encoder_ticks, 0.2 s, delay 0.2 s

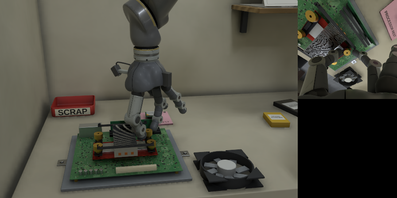R joints -47 45 -45 106 26 56 59, 581 109 67, -1 -2 -100, -5 -100 2, 29, tips 0 -28 176, 30 125 157, 0 25 178, -30 124 157. Torso joints 764. Base. Camera 202 707 398, 50 -80 -34, -85 -53 0
1515,2556,1536,3249,2340,2684,2723,29,0,-28,176,30,125,157,0,25,178,-30,124,157,764,0,0,2048

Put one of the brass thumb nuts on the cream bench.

1515,2555,1536,3250,2341,2683,2722,19,0,-22,176,30,125,157,0,21,178,-30,124,157,764,0,0,2048
